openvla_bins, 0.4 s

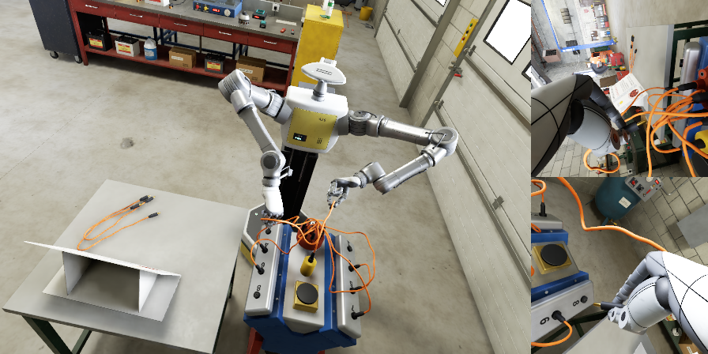R 6 168 1150, -33 72 61, 32 69 -65, 0, tips 17 39 133, 18 59 135, 7 49 68, -12 47 60. L 289 114 1329, -42 85 -30, 91 40 -12, 0, tips 17 -41 133, 18 -61 134, 7 -48 68, -11 -46 61. Base. Camera 1200, 14 -73 -66

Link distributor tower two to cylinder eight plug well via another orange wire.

115 169 110 110 126 126 0 128 128 128 128 128 128 128 128 128 128 128 128 123 144 164 86 128 136 0 128 128 128 128 128 128 128 128 128 128 128 128 128 128 128
